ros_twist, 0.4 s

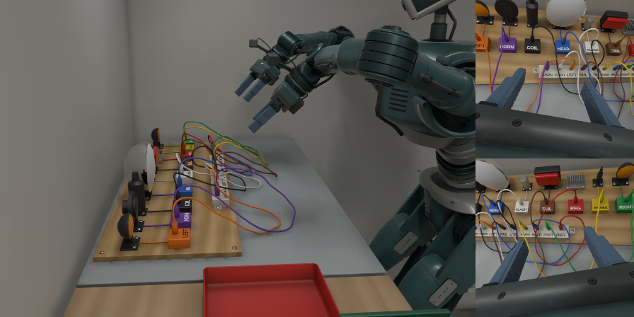R 510 -237 230, 68 21 -71, 31 -95 1, 80. L 479 108 224, 70 -10 -71, -14 -99 0, 80. Base. Camera 514 1242 494, 1 -95 -30, -100 -1 0

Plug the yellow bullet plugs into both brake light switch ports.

finished: true
